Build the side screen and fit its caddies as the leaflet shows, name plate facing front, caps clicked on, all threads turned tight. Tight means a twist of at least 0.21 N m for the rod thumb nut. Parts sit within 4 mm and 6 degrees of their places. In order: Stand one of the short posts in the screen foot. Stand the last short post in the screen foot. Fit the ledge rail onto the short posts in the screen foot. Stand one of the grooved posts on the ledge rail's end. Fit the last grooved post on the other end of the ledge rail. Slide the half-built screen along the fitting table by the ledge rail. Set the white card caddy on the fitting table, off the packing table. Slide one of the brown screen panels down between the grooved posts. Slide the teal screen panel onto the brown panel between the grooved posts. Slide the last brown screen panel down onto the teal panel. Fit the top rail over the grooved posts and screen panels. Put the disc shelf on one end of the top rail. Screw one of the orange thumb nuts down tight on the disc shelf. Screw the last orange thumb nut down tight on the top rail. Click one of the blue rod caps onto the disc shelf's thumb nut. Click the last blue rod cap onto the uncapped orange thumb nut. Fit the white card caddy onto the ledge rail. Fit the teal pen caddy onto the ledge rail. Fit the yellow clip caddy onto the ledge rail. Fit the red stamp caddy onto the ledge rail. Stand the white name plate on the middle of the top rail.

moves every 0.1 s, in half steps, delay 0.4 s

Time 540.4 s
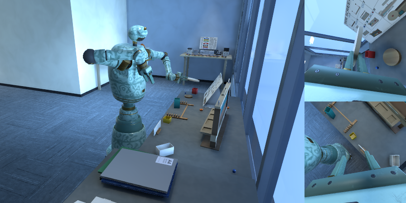C520 R500590595538588530562500421056e408545571 L598622777588519544483598491012e533574812

L519410461501508494500
L527432446501510494500
L537456426502512493500e554488458
L543476409502514493500e566488444
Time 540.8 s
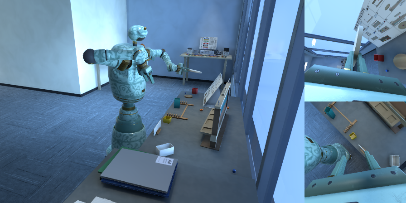C520 R500590595538588530562500421056e408545571 L600602774589519542483598491012e530569815

L547490399501518494500e566492437
L548496393500520493500e562496432
L548496393500520493500
L547498391501518494500
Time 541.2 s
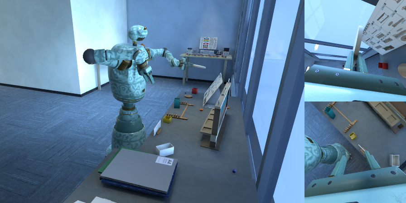C520 R500590595538588530562500421056e408545571 L607589758593516534486599494012e539565808

L547498391501518494500
L547498391501520494500e541494423
L548498393502520493500e535490422
L546498394501520492500e531492418
